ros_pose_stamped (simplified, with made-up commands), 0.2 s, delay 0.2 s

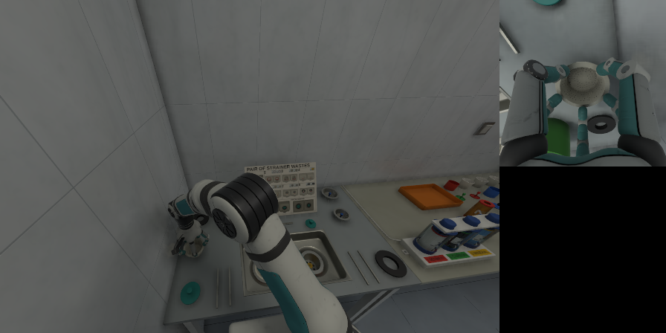R 481 378 920, 0 0 -100, 95 30 0, 75, tips 0 -46 146, 46 -16 147, 28 36 147, -26 36 147, -44 -15 147. Base. Camera 29 178 1648, 82 -10 -57, -13 -99 0
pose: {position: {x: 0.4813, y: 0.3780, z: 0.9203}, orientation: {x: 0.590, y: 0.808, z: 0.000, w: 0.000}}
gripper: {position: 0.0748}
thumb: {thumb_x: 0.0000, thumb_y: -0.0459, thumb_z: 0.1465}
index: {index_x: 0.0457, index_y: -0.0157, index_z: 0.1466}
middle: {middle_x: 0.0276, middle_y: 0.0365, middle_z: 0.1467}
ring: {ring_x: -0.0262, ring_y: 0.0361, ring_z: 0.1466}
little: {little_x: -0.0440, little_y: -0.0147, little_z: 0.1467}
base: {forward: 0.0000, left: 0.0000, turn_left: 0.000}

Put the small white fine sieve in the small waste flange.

pose: {position: {x: 0.4811, y: 0.3781, z: 0.9221}, orientation: {x: 0.590, y: 0.808, z: 0.000, w: 0.000}}
gripper: {position: 0.0603}
thumb: {thumb_x: 0.0000, thumb_y: -0.0419, thumb_z: 0.1458}
index: {index_x: 0.0366, index_y: -0.0119, index_z: 0.1449}
middle: {middle_x: 0.0214, middle_y: 0.0294, middle_z: 0.1447}
ring: {ring_x: -0.0209, ring_y: 0.0286, ring_z: 0.1446}
little: {little_x: -0.0342, little_y: -0.0115, little_z: 0.1447}
base: {forward: 0.0000, left: -0.0001, turn_left: 0.000}
